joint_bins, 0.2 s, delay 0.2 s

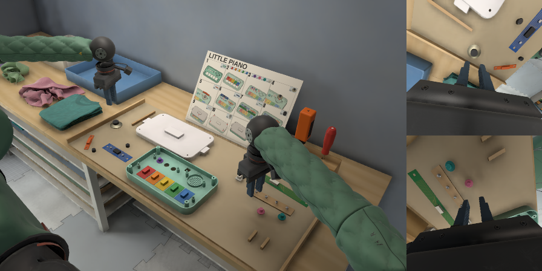R joints 106 56 -103 120 98 -85 -16, 659 -241 92, 1 0 -100, -98 20 0, 23. L joints 124 72 -118 118 -80 89 -25, 644 432 129, 0 0 -100, -93 -38 0, 22. Torso joints 459. Camera 33 -596 802, 60 54 -59, 67 -74 1

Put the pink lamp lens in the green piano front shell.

126 129 127 128 126 130 127 54 128 128 128 128 128 128 128 50 128
